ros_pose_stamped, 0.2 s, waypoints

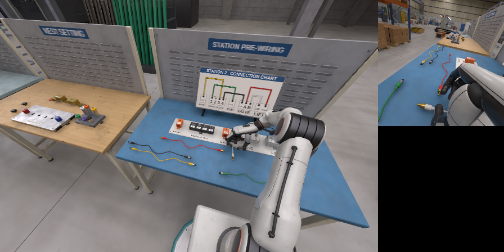R 578 28 48, -43 14 -89, 5 99 13, 15, tips 24 41 155, 25 93 157, 9 62 105, -14 58 93, -30 55 85. Base. Camera 20 177 780, 67 19 -72, 27 -96 0
pose: {position: {x: 0.5783, y: 0.0284, z: 0.0483}, orientation: {x: -0.011, y: -0.973, z: -0.071, w: 0.219}}
gripper: {position: 0.0149}
thumb: {thumb_x: 0.0241, thumb_y: 0.0411, thumb_z: 0.1548}
index: {index_x: 0.0246, index_y: 0.0925, index_z: 0.1565}
middle: {middle_x: 0.0092, middle_y: 0.0620, middle_z: 0.1054}
ring: {ring_x: -0.0139, ring_y: 0.0575, ring_z: 0.0933}
little: {little_x: -0.0305, little_y: 0.0552, little_z: 0.0849}
base: {forward: 0.0000, left: 0.0000, turn_left: 0.000}

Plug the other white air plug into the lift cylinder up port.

pose: {position: {x: 0.5791, y: 0.0300, z: 0.0397}, orientation: {x: 0.008, y: -0.970, z: -0.003, w: 0.244}}
gripper: {position: 0.0146}
thumb: {thumb_x: 0.0240, thumb_y: 0.0406, thumb_z: 0.1546}
index: {index_x: 0.0239, index_y: 0.0926, index_z: 0.1565}
middle: {middle_x: 0.0092, middle_y: 0.0620, middle_z: 0.1055}
ring: {ring_x: -0.0139, ring_y: 0.0578, ring_z: 0.0934}
little: {little_x: -0.0302, little_y: 0.0552, little_z: 0.0850}
